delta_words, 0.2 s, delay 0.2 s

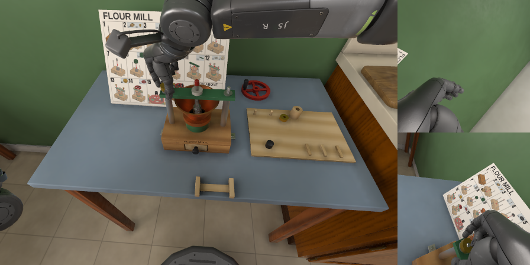R -88 291 363, -1 100 0, -58 0 81, 24, tips 15 22 125, 13 77 126, 7 44 74, -10 40 66, -21 39 59. L -422 169 203, 0 -100 0, 20 0 -98, 96, tips 15 11 123, 21 -104 125, 4 -105 125, -12 -105 122, -28 -103 103. Base. Head 4 45. Camera 1291, 0 79 62, 100 1 0

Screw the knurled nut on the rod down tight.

R right 5 away 20 tipright 1 close 3t500500500i501495500m500500500r500500499l500500500 L right 0t500500500i500500500m500499500l500500501
